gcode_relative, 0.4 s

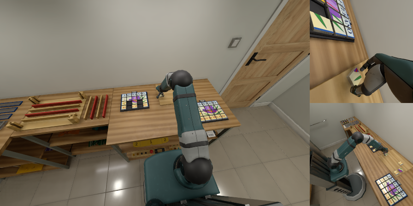R 732 -3 38, 14 -30 -94, 91 41 0, 34, tips 15 13 125, 15 81 126, 6 44 74. Base. Head -8 51. Camera 15 162 796, 62 -9 -78, -14 -99 0

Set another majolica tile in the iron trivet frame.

G91 G1 X-0.1 Y-0.5 Z-9.7 A-0.5 B0.1 C0.5 S20.8
M100 (thumb) 0.0 11.5 0.0
M100 (index) 0.0 -12.6 0.0
M100 (middle) 0.0 0.0 0.9
